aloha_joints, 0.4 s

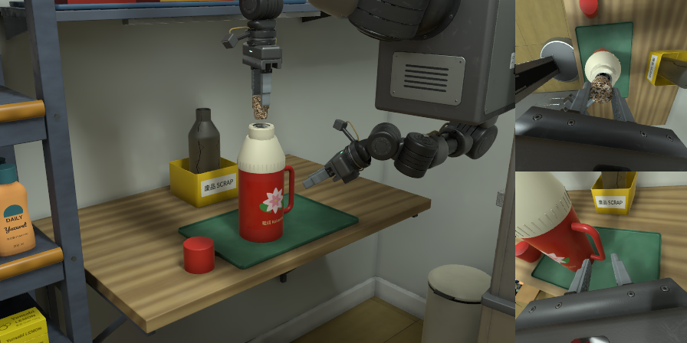R joints 17 24 -83 117 62 -55 5, 436 -72 130, 78 26 -57, 32 -95 0, 36. L joints 110 5 -110 98 -69 17 -112, 497 47 344, 0 0 -100, 91 -42 0, 37. Torso joints 909. Base. Camera -328 975 588, 63 -70 -32, -74 -67 0
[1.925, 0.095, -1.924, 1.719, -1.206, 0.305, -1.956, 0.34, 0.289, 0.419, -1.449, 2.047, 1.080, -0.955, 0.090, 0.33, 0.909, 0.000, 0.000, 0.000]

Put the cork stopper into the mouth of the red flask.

[1.922, 0.076, -1.925, 1.691, -1.205, 0.307, -1.963, 0.28, 0.290, 0.422, -1.449, 2.048, 1.077, -0.955, 0.094, 0.33, 0.909, 0.000, 0.000, 0.000]
